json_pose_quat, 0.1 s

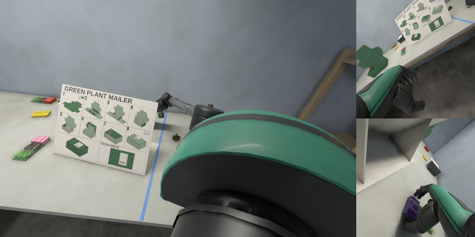R 523 -639 20, 18 -8 -98, 91 40 14, 73, tips 15 2 124, 24 91 126, 7 91 125, -10 40 66, -22 39 59. L 439 155 108, 5 -7 -100, -57 82 -8, 56, tips 15 -11 124, 21 -83 125, 4 -83 125, -12 -83 121, -28 -86 109. Base. Head -64 31. Camera 95 -81 535, 31 -77 -55, -89 -44 11
{"right": {"position": [0.523, -0.639, 0.020], "rotation": [0.099, 0.546, 0.832, 0.016], "gripper": 0.073, "thumb": [0.015, 0.002, 0.124], "index": [0.024, 0.091, 0.126], "middle": [0.007, 0.091, 0.125], "ring": [-0.010, 0.040, 0.066], "little": [-0.022, 0.039, 0.059]}, "left": {"position": [0.439, 0.155, 0.108], "rotation": [0.013, -0.300, 0.953, -0.038], "gripper": 0.056, "thumb": [0.015, -0.011, 0.124], "index": [0.021, -0.083, 0.125], "middle": [0.004, -0.083, 0.125], "ring": [-0.012, -0.083, 0.121], "little": [-0.028, -0.086, 0.109]}, "base": [0.000, 0.000, 0.000], "head": [-1.119, 0.534]}

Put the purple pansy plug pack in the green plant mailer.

{"right": {"position": [0.523, -0.640, 0.019], "rotation": [0.099, 0.546, 0.832, 0.017], "gripper": 0.063, "thumb": [0.015, 0.008, 0.125], "index": [0.024, 0.087, 0.126], "middle": [0.007, 0.086, 0.125], "little": [-0.021, 0.039, 0.059]}, "left": {"gripper": 0.057, "thumb": [0.015, -0.012, 0.125], "index": [0.021, -0.082, 0.126], "ring": [-0.012, -0.084, 0.121]}}
